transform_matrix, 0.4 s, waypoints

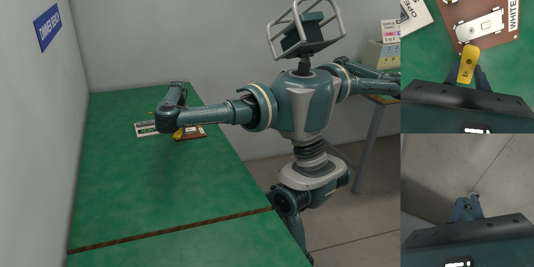R 179 -458 885, 0 -1 -100, -86 -51 0, 19. L 386 359 868, 0 0 -100, -74 -67 0, 34. Base. Camera -718 905 1560, 74 -44 -50, -52 -85 -2
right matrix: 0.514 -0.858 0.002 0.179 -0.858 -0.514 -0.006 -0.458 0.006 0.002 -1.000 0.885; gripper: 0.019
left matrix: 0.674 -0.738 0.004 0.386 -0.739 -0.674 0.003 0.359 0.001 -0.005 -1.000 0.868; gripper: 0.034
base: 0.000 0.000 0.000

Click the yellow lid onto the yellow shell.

right matrix: 0.522 -0.853 0.002 0.179 -0.853 -0.522 -0.003 -0.458 0.003 -0.001 -1.000 0.885
left matrix: 0.999 -0.041 0.008 0.434 -0.041 -0.999 -0.002 0.327 0.008 0.001 -1.000 0.869; gripper: 0.025
base: 0.000 0.000 -0.001
